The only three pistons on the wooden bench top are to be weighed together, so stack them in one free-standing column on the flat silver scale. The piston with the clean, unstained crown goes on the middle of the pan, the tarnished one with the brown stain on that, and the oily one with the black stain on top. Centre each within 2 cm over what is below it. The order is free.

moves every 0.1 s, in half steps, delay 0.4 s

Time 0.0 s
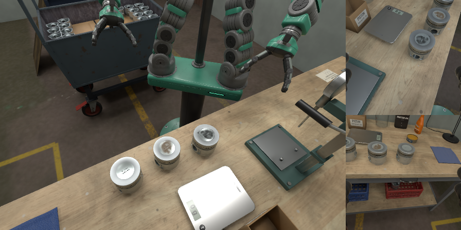C551 R446594408520542412409475467126t500425646i512574647m488574647e481532492 L579603367453565440421500562126t500575645i512426647m488426647e615538470

hold
R502506484502500500500
R507516459504500499500
R510524440506502499500
R509526432508502499500
R509526430510504499500
R511526430512504498500
R513526430512504500500e478498455
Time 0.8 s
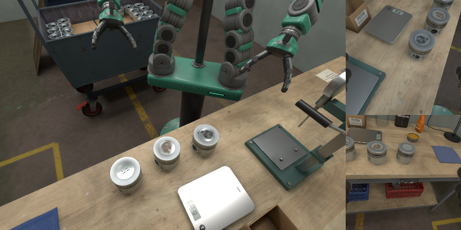C551 R447597401520544413409476467126t500425646i512574647m488574647e478532491 L579603367453564440421500562126t500575645i512426647m488426647e615538470

R512528426512504500500e486496437
R510530422512506500500e488496427
R511532418514506500500
R510534410516506500500
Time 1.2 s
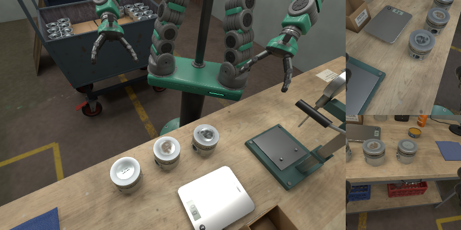C551 R449603386521550416408480465126t500425646i512574647m488574647e470532483 L579602367453564440421500562126t500575645i512426647m488426647e615538470

R513536403518506498500
R513538397518506498500
R512538395518506500500e522510374
R514540395518506500500e532518373
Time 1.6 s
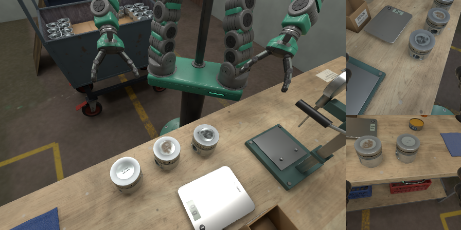C551 R451609369519559422407485466126t500425646i512574647m488574647e467531466 L579602367453564440421500562126t500575645i512426647m488426647e615538470

R514538395516506500500e532524377
R512538395516506498500e527532381
R512538395514506498500
R515544399514506498500
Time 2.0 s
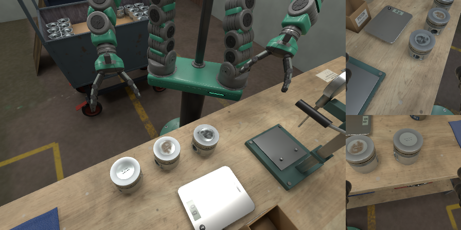C551 R454618348519569431406492466126t500425646i512574647m488574647e471533440 L579602367453564440421500562126t500575645i512426647m488426647e615538470

R515544399512504498500
R514544407508504499500
R512546420506504499500
R512540438502502500500
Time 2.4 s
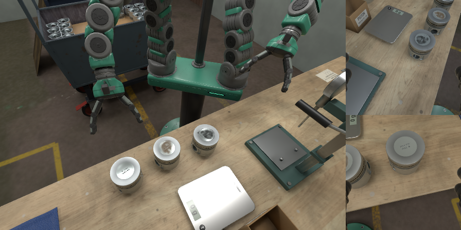C551 R457626328518578440405497469126t500425646i512574647m488574647e476541415 L579602367453564440421500562126t500575645i512426647m488426647e615538470

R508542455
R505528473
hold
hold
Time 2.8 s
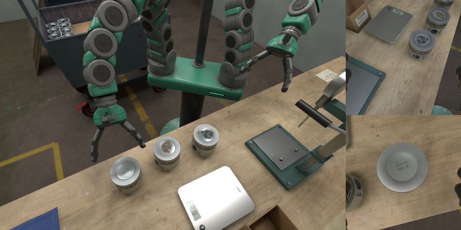C551 R460635312517582445405500470126t500425646i512574647m488574647e476548402 L579602367453564440421500562126t500575645i512426647m488426647e615538470

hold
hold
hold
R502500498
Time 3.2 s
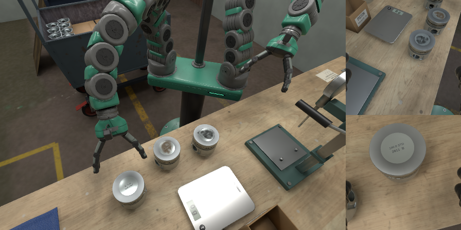C551 R461639308517581444405500470126t500425646i512574647m488574647e475553396 L579602367453564440421500562126t500575645i512426647m488426647e615538470

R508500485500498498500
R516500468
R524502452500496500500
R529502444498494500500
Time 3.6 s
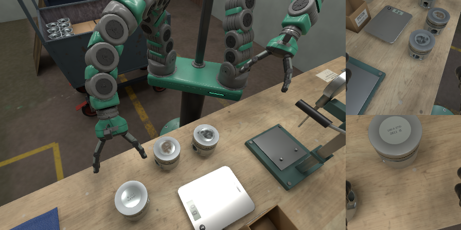C551 R461639308517581444404500470126t500425646i512574647m488574647e475553396 L579602367453564440421500562126t500575645i512426647m488426647e615538470

R529498442496494499500
R525498448496494499500
R523496457
R516498468498498500500
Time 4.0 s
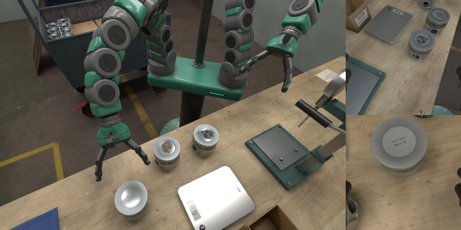C551 R465640300519581445405500468126t500425646i512574647m488574647e475555392 L579602367453564440421500562126t500575645i512426647m488426647e615538470

R509496479
hold
hold
hold
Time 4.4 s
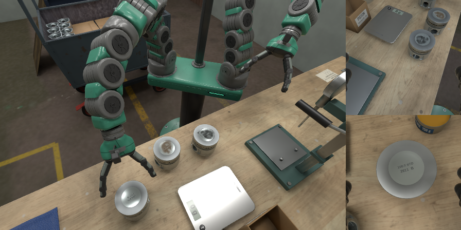C551 R470640290521581445406500465126t500425646i512574647m488574647e474560385 L579602367453564440421500562126t500575645i512426647m488426647e615538470

R501524490t500506500i500495500m500495500
R501546480t500511500i500489500m500489500
R503562477t500512500i500488500m500488500
R502564484t500510499i500489499m500489499e495546476
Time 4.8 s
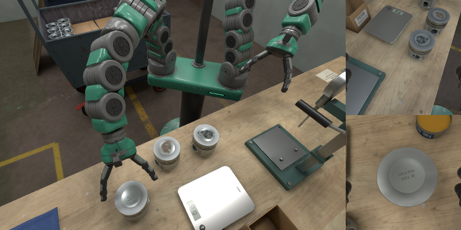C551 R471639289521580444406500465126t500425646i512574647m488574647e474561384 L579603367453564440421500562126t500575645i512426647m488426647e615538470

R503556492t500507500i500489500m500489500e500538484
R501544496t500506500i500489500m500489500
R504524497t500505500i500488500m500488500
Rt500506500i500501500m500501500
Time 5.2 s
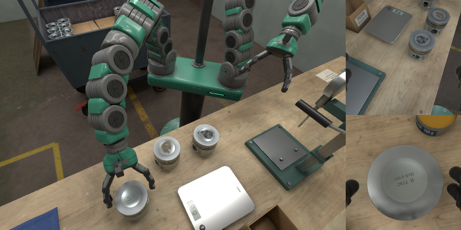C551 R471651285521581445406500465106t500438646i512561647m488561647e473568379 L579602367453564440421500562126t500575645i512426647m488426647e615538470

R502502500t500503500i500499500m500499500
Rt500506501i500493501m500493501
Rt500515501i500482500m500482500
Rt500524500i500476500m500476500
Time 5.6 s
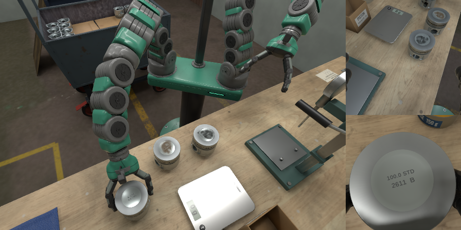C551 R471656284521580444406500465094t500443646i512554646m488554646e473572378 L579602367453564440421500562126t500575645i512426647m488426647e615538470

hold
Rt500527499i500476499m500475499
Rm500476499
hold
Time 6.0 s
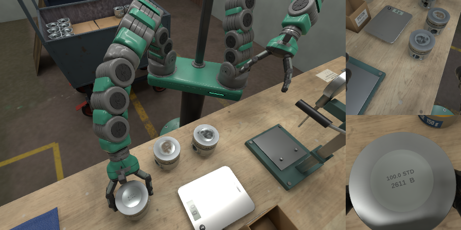C551 R471656284521580444406500465091t500444646i512553647m488553647e473572377 L579602367453564440421500562126t500575645i512426647m488426647e615538470

Ri500476499
hold
R502498500
R504478499
R512452500
R536434501498498498500
R568428507500494498500
R596442508500492500500
R608462508500492500500
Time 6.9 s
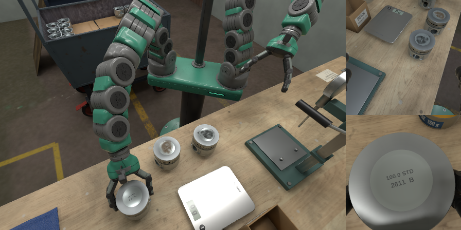C551 R472653284521581445406500465091t500444646i512553647m488553647e473570378 L579603367453564440421500562126t500575645i512426647m488426647e615538470

R616480507500490500500
R616486507500488500500
R616490507500488500500
R616494509500488498500e564512510
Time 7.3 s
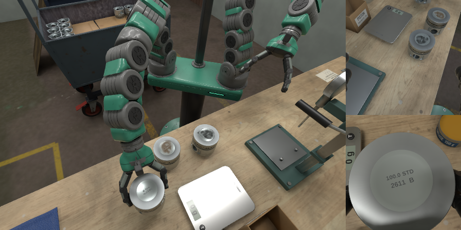C551 R490642285523580445408500461091t500444646i512553647m488553647e485564382 L579603367453565440421500562126t500575645i512426647m488426647e615538470

R614496509498490498500
R608500508498490498500
R600504507500492500500
R583504505500494500500
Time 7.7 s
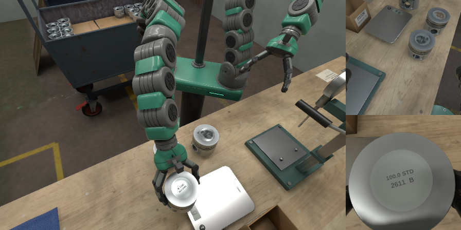C551 R511641287527581447411500454091t500444646i512553647m488553647e495564383 L579603367453565440421500562126t500575645i512426647m488426647e615538470

R565502506
R549502506500498498500
R529500504
hold
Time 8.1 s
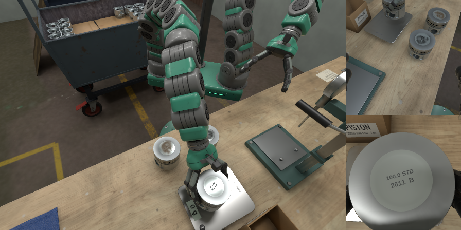C551 R535643288530581449414499449091t500444646i512553647m488553647e509568384 L579603367453565440421500562126t500575645i512426647m488426647e615538470

R498496500
hold
hold
hold
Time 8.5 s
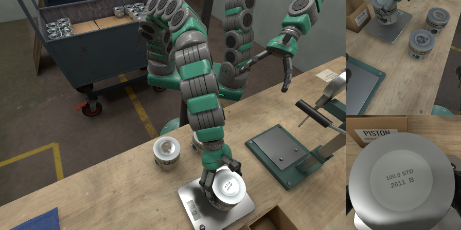C551 R542644289531580449415500448091t500444646i512553647m488553647e513569385 L579603367453564440421500562126t500575645i512426647m488426647e615538470

R500508500
R500520500
R500526502
R498522502
R500516500
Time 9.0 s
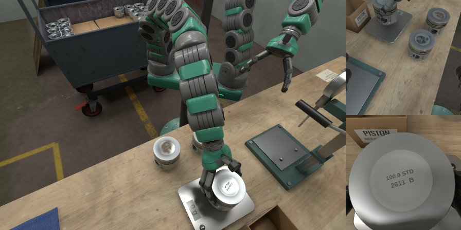C551 R542644289531580449415500448091t500444646i512553647m488553647e513569385 L579602367453564440421500562126t500575645i512426647m488426647e615538470

R500512500
R500506500
R498502500
R498500500
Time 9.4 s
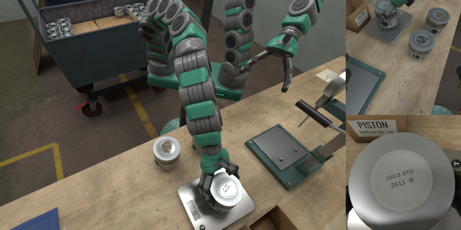C551 R541650289531580449415500448091t500444646i512553647m488553647e513573383 L579602367453564440421500562126t500575645i512426647m488426647e615538470

hold
hold
R500504500t500514500i500488500m500488500
Rt500501500i500500501m500500501
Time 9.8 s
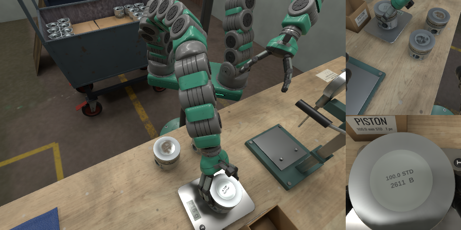C551 R542652289531580449415500448091t500444646i512553647m488553647e513574383 L579602367453564440421500562126t500575645i512426647m488426647e615538470

Rt500499500i500501500m500501500
Rt500499500i500502500m500502500
Rt500499501i500502500m500502500
Rt500498500i500503500m500502500
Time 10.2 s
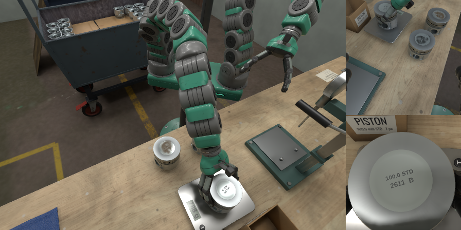C551 R542652289531580449415500448093t500443645i512553647m488553647e514574383 L579602367453564440421500562126t500575645i512426647m488426647e615538470

Rt500492500i500508500m500508500
Rt500490500i500511500m500511500
Rt500492500
hold
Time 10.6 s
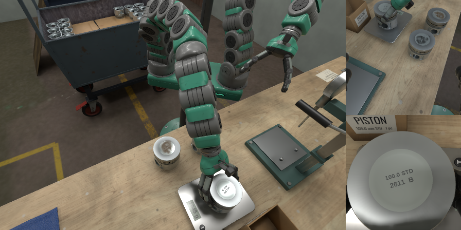C551 R542652289531580449415500448098t500441646i512556647m488556647e514574383 L579602367453564440421500562126t500575645i512426647m488426647e615538470

hold
hold
hold
Rt500501500
